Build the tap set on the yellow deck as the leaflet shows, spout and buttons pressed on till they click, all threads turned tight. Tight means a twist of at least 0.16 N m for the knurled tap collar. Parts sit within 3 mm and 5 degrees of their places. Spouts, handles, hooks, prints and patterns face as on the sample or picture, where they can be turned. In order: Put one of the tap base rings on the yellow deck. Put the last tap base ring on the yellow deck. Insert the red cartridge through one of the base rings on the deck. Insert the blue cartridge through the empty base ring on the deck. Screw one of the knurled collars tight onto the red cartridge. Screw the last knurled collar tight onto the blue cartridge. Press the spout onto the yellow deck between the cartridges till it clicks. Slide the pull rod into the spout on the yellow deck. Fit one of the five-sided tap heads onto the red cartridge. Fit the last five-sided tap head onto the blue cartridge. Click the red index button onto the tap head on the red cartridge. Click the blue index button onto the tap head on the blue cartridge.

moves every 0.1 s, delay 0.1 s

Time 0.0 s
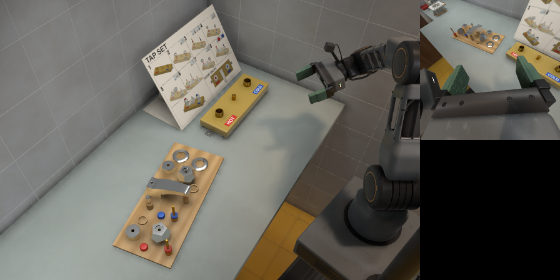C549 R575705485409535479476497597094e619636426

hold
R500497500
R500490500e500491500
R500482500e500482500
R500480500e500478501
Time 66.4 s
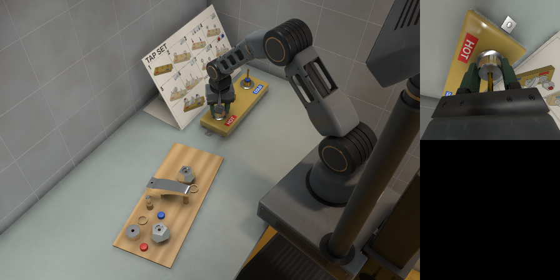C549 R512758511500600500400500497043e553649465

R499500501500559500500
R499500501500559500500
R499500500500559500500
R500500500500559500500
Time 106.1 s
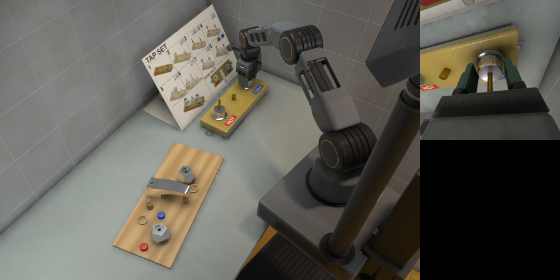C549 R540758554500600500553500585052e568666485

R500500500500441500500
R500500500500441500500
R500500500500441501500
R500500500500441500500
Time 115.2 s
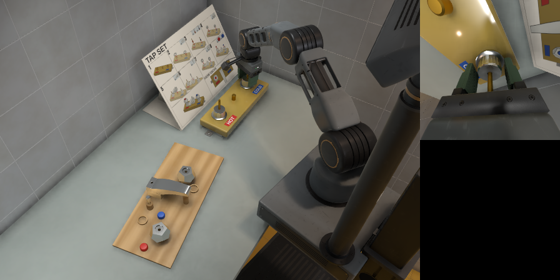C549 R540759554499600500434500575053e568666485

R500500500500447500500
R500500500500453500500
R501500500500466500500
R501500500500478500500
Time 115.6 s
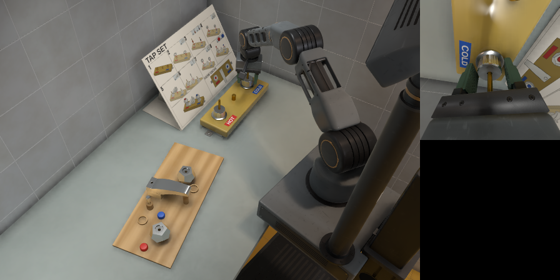C549 R540759554499600500400499505053e568666485

R500500500500489500500
hold
hold
hold
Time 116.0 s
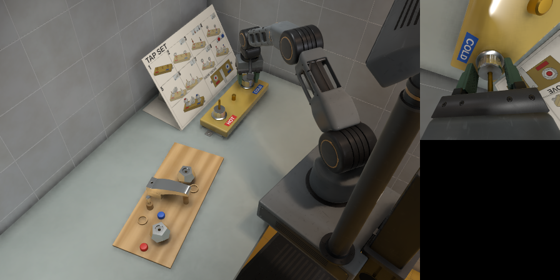C549 R540759554499600500401499485053e568666485

R500500500500501500460
R500500500500501500460
R500500500500500500460
R500500500500500500460
R500500500500500500460
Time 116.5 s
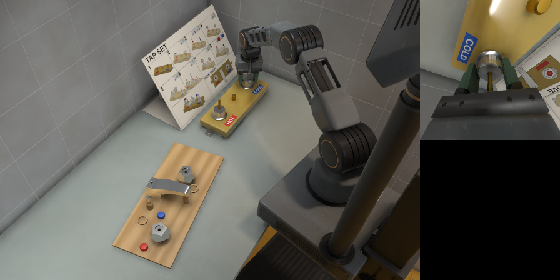C549 R540759554499600500401499485044e568666485

R500500500500500500490
R500500500500500500490
R500500500500500500490
R500500500500503500500
R500500500500509500500
R500500500500519500500
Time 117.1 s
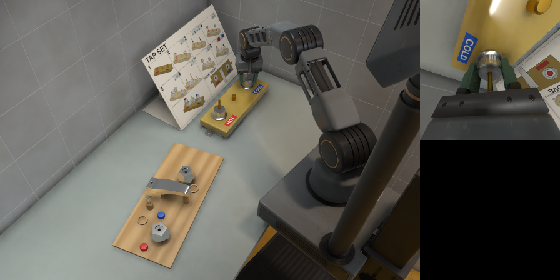C549 R540759554499600500401499489043e568666485

R500500500500531500500
R500500500500542500500
R500500500500550500500
R500500500500554500500
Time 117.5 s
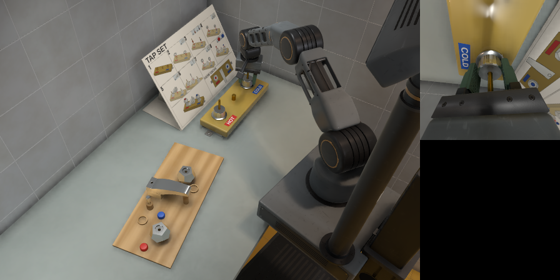C549 R540759554499600500405499530043e568666485

R500500500500555500500
R500500500500555500500
R500500500500555500500
R500500500500552500500
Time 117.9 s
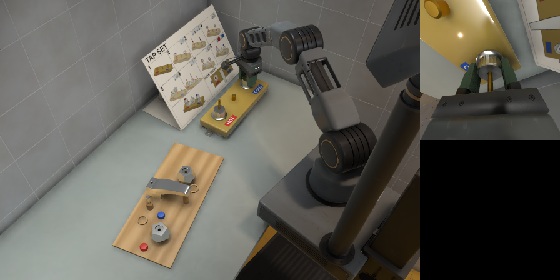C549 R540759554500600500456500590043e568666485

R500500500500548500500
R500500500500539500500
R499500501500527500500
R499500501500516500500
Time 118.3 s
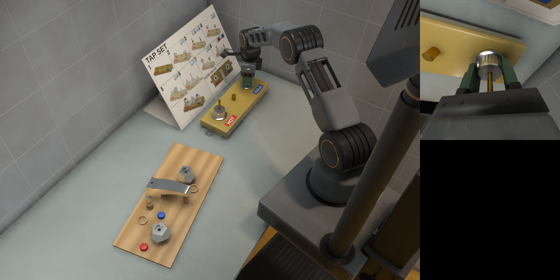C549 R540759554500600500525500597044e568666485

hold
hold
hold
R500500500500504500500
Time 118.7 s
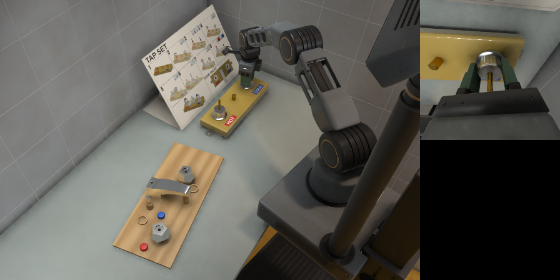C549 R540759554500600500534500594043e568666485

R500500500500508500500
R500500500500510500500
R500500500500509500500
R500500500500507500500
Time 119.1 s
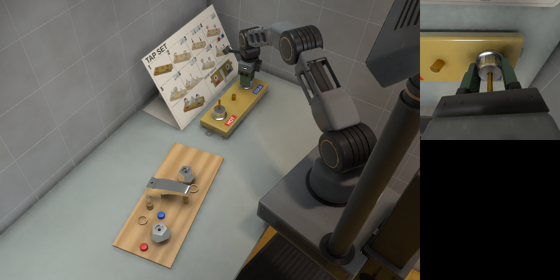C549 R540759554500600500540500592043e568666485

R501500500
hold
hold
R501500500500503500514
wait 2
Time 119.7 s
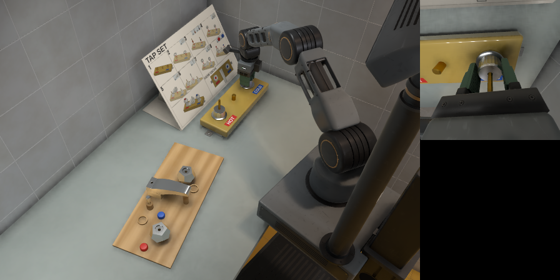C549 R540759554500600500544500590043e568666485

R501500500500502500500
hold
hold
hold
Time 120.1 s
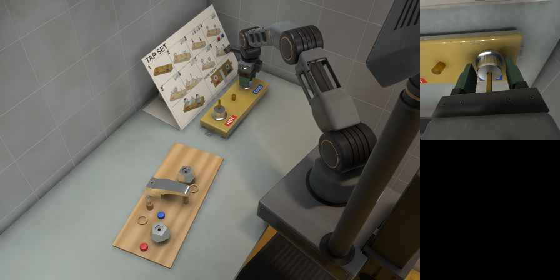C549 R540759554500600500545500589057e568666485

hold
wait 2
R499492500
R499482500
R499465498500498500500
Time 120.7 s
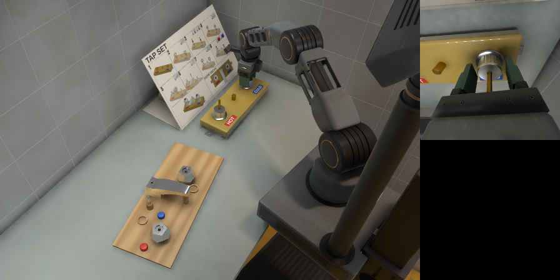C549 R540758554500600500546500589057e568666485

R496455492500495500500
R485460476500482500500
R473474458500469500500
R467488449500462500500
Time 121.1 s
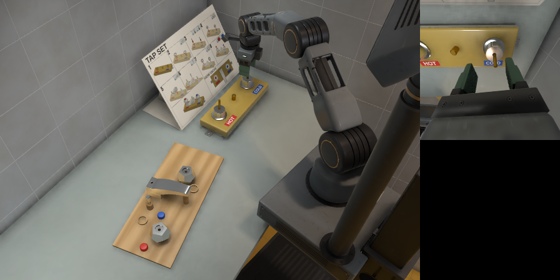C549 R536740547500600500528500596057e567651475

R467497447500460500500
R467502447499460500500
R467502446499460500500
R467502447500460500500
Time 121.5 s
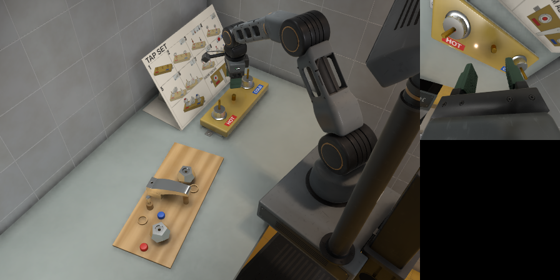C549 R523739527500600500477500597057e563644466

R466502447500459500500
R466502446499459500500
R466502447499460500500
R467502447500460500500
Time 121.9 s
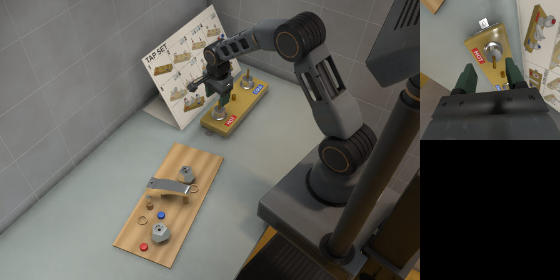C549 R508739504500600500425500566057e557639455

R466502447500460500500
R466502447499460500500
R466502447499460500500
R467502447499460500500
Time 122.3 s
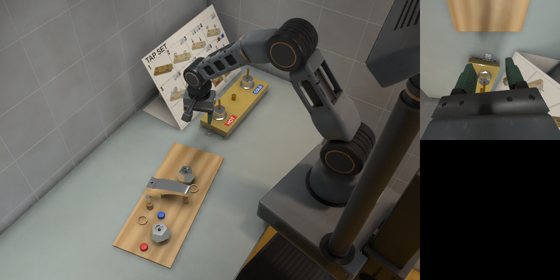C549 R493740481500600500401500512057e551638445

R467502447500460500500
R466502447500460500500
R466501447499460501500
R466502447499460500500
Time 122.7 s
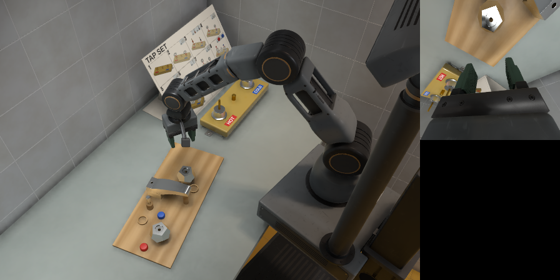C549 R478741458500600500412500453057e544640435

R468505449499462500500
R472515456500467500500
R478523466500474501500
R487523481499485501500
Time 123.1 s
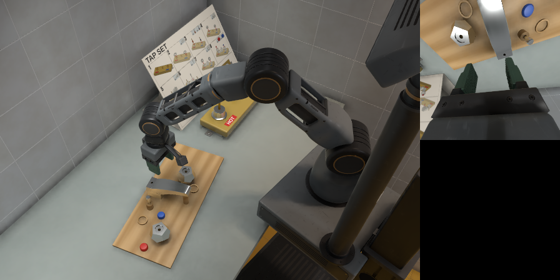C549 R464744436500600500450500413057e535646427

R496518494
R500510501
hold
hold
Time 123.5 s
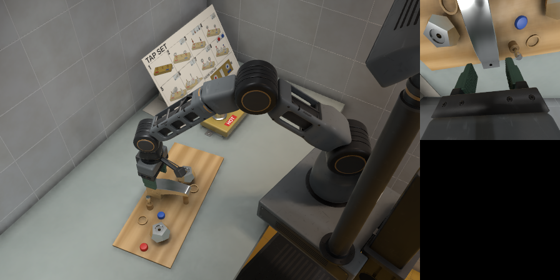C549 R461752431500600499463499407057e531652425

hold
hold
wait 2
R501508500
R501517500
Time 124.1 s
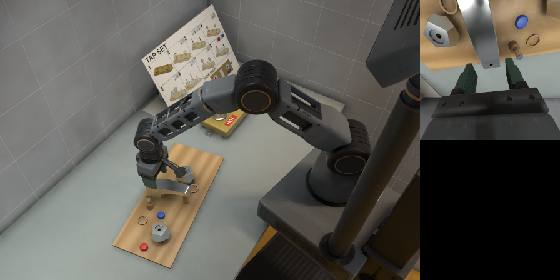C549 R461752431499600499462499407057e531652425

R501529500501499499500
R500535500
R500530500500500500500
R500519501
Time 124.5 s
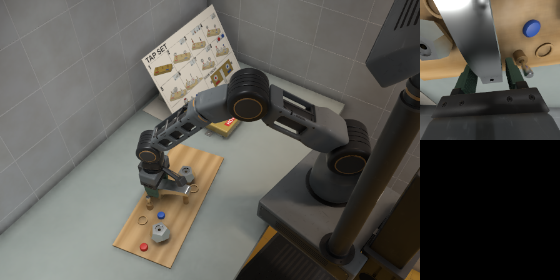C549 R462765431501600500463500407057e527658425

R500508501
R500502500
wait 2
R500500500500500500460
R500500500500500500460
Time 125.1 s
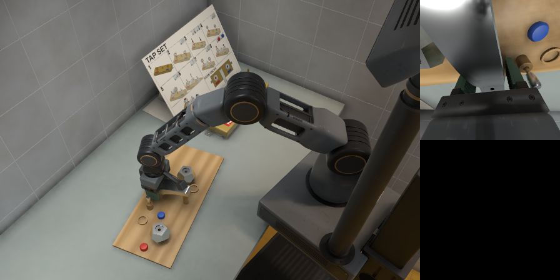C549 R462768431500600500463500407057e525661425

R500500500500500500460
R500500500500500500460
R500500500500500500460
R501500500500500500490
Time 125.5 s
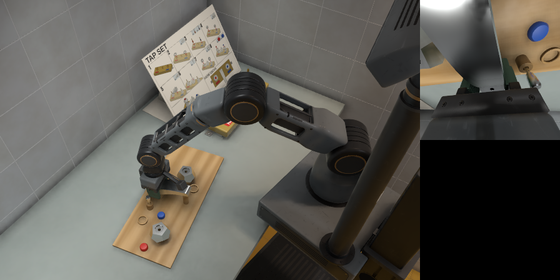C549 R462768431500600500463500407042e525661425

R501500500500500500490
R500500500500500500490
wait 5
R500492500
R501482501
R502466503
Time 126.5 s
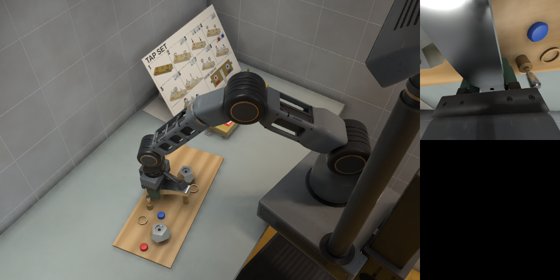C549 R462767431500600500463500407042e525660425

R505454508
R514456524500501500500
R525465541500503500500
R532476551500503499500
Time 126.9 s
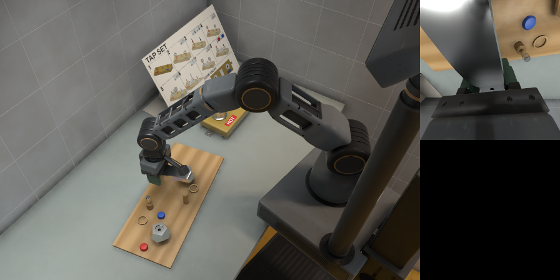C549 R464751436500600500462500407042e533649427

R534483554500503499500
R534488554500503499500
R535490555500504500500
R535491556500504500500
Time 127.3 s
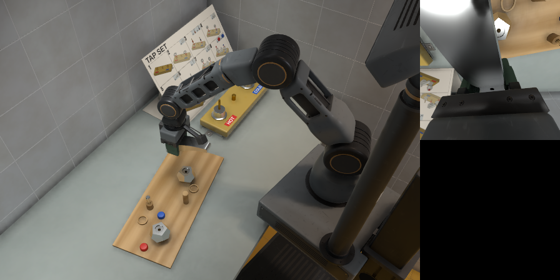C549 R478743458500600500458500409042e543641436

R535490556500503499500
R535491556500503499500
R535491556501503499500
R535491556501503500500
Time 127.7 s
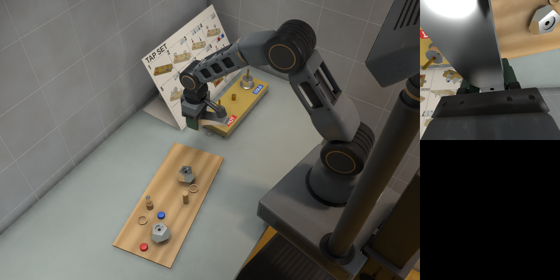C549 R494739482500600499453499412042e552638446

R534491556500503500500
R534492556500504499500
R535495557500504499500
R535502556500503500500
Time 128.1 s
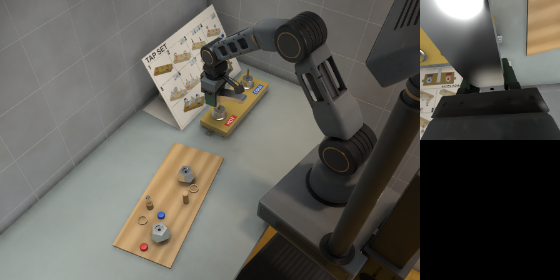C549 R511736509500600499449499414042e560639458

R533511554501503500500
R527524544
R520533532501502499500
R511529518
